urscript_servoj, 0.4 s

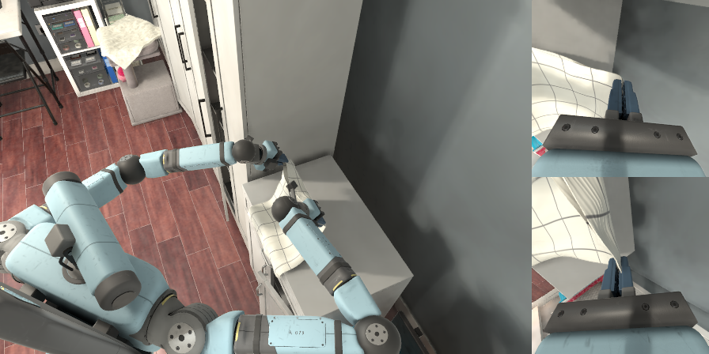R joints 122 72 -120 129 56 -92 9, 513 -452 1115, 48 -47 -74, 53 -51 67, 3. L joints 77 -9 -69 66 43 -58 120, 700 -257 1110, 58 -55 -60, 43 -42 80, 3. Torso joints 289. Camera -128 -565 2162, 55 25 -79, 40 -92 -1
servoj([2.1341, 1.2617, -2.0893, 2.2472, 0.9808, -1.6054, 0.1539]) # right
rq_move(248) # right
servoj([1.3423, -0.1639, -1.2074, 1.1557, 0.7572, -1.0075, 2.1021]) # left
rq_move(248) # left
set_torso([0.289])

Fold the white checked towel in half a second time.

servoj([2.0218, 1.2595, -2.1649, 2.2748, 0.8371, -1.5367, 0.2681]) # right
rq_move(255) # right
servoj([1.2457, -0.1341, -1.2595, 1.1951, 0.6614, -0.9265, 2.1522]) # left
rq_move(254) # left
